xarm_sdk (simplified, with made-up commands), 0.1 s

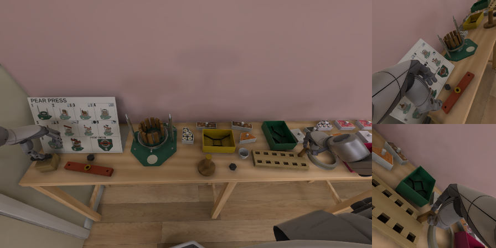R 400 -697 934, 1 -19 -98, 95 -31 7, 4, tips 16 37 135, 17 66 136, 6 47 80, -11 43 71. L 606 400 1058, 0 0 -100, -72 70 0, 48, tips 13 -18 134, 24 -83 136, 6 -83 135, -11 -84 131. Base. Head -15 48. Camera 130 -22 1600, 64 -17 -75, -26 -97 0
right.set_servo_cartesian([399.7, -696.9, 933.7, 176.1, 10.2, 71.0])
right.set_gripper_position(31)
right.move_thumb(16.2, 36.6, 134.5)
right.move_index(17.2, 66.4, 136.2)
right.move_middle(6.3, 46.7, 79.6)
right.move_ring(-10.6, 43.3, 71.1)
left.set_servo_cartesian([606.5, 399.8, 1057.6, 179.8, -0.1, -134.1])
left.set_gripper_position(396)
left.move_thumb(13.3, -18.4, 134.0)
left.move_index(24.5, -82.8, 135.7)
left.move_middle(6.3, -83.1, 135.0)
left.move_ring(-11.2, -83.8, 131.3)
base.move(0.0, 0.0, 0.0)
head.move(-15.1, 48.1)

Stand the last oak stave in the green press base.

right.set_servo_cartesian([399.5, -696.6, 931.5, 176.1, 10.2, 71.0])
right.set_gripper_position(0)
right.move_thumb(17.2, 41.5, 134.5)
right.move_index(17.6, 59.4, 136.2)
right.move_middle(6.2, 46.8, 80.1)
right.move_ring(-10.6, 43.7, 70.6)
left.set_servo_cartesian([606.4, 399.9, 1057.6, 179.9, -0.1, -134.1])
left.set_gripper_position(397)
left.move_thumb(13.4, -18.0, 133.6)
left.move_middle(6.3, -83.3, 135.0)
left.move_ring(-11.3, -84.4, 131.3)
base.move(-0.2, -0.1, 0.0)
head.move(-14.9, 48.0)
